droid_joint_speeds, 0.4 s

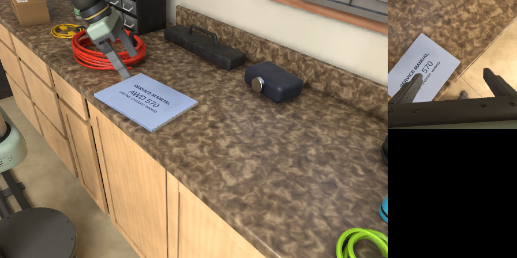R joints 53 -1 3 105 5 50 -11, 371 -364 201, 34 -30 -89, -66 -75 0, 110. Torso joints 439. Camera 0 -986 552, 55 56 -62, 74 -67 4

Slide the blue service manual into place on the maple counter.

[-0.04, 0.02, 0.03, 0.02, -0.05, -0.02, 0.09, 0.00, 0.000]
